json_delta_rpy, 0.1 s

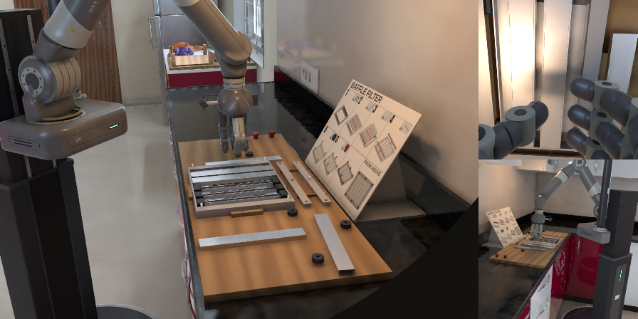R 412 323 111, 0 0 -100, -65 76 0, 20, tips 0 -23 176, 30 20 178, 0 20 178, -30 20 178. Base. Camera 1110 -828 586, -48 80 -36, 86 50 -3

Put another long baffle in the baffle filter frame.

{"arm": {"position": {"x": -6.9, "y": 19.2, "z": -0.3}, "rotation": {"roll": -0.1, "pitch": 0.0, "yaw": 0.2}}}
